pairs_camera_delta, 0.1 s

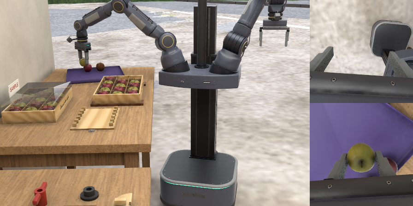R -444 -262 2405, 2 95 32, -70 -21 68, 54. L 593 -296 1924, 3 95 31, -96 -5 26, 110. Base. Camera 578, -3 -95 -31

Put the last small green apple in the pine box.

R: position x=+39 y=+7 z=-41 rotation rx=-0.1 ry=+0.1 rz=-0.2 grip=-6 | L: rotation rx=+0.1 ry=+0.0 rz=+0.1 | base forward=+0 left=+0 turn_left=+0.0
